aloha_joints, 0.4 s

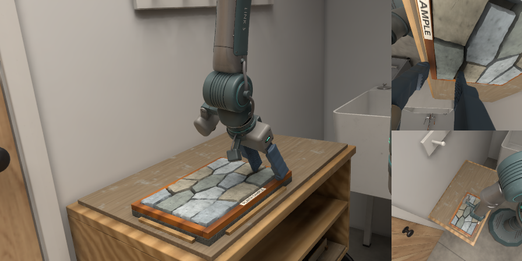R joints -34 59 113 125 -37 4, 436 124 65, 9 -54 -83, 99 -8 15, 56. Torso joints 377. Base. Camera 2 836 397, 63 -72 -27, -77 -64 -9
[-0.594, 1.027, 1.972, 2.177, -0.653, 0.071, 0.63, 0.377, 0.000, 0.000, 0.000]

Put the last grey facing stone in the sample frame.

[-0.609, 0.929, 2.011, 2.250, -0.692, -0.004, 0.84, 0.377, 0.000, 0.000, 0.000]
